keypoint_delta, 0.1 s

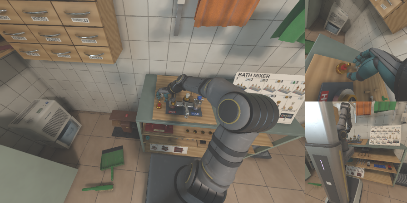R 61 546 468, 0 100 0, -80 0 60, 33, tips 13 16 105, 17 62 105, 3 61 106. Base. Camera 1405, 0 77 63, 100 0 0

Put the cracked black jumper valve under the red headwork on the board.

R541459496495501500507501499t500502500i500499500m500499500 B500500500
